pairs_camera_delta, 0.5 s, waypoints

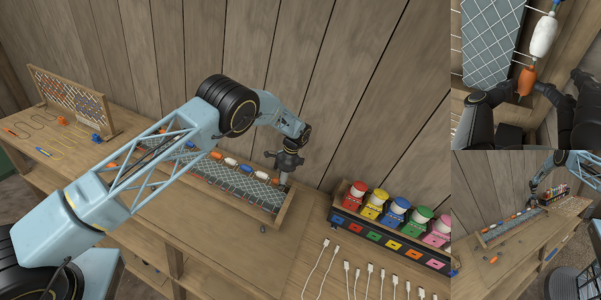R 250 142 1103, -8 78 62, 24 -59 77, 27, tips 0 -26 174, 30 95 176, 0 23 176, -30 96 176. Base. Camera 878, 7 -76 -65

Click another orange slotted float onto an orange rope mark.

position x=+1 y=-3 z=-4 rotation rx=+0.0 ry=-0.3 rz=+0.1 grip=-14 thumb thumb_x=+0 thumb_y=+36 thumb_z=-17 index index_x=+0 index_y=-1 index_z=+1 middle middle_x=+0 middle_y=-51 middle_z=-31 ring ring_x=+0 ring_y=+0 ring_z=-1 | base forward=+0 left=+0 turn_left=+0.0
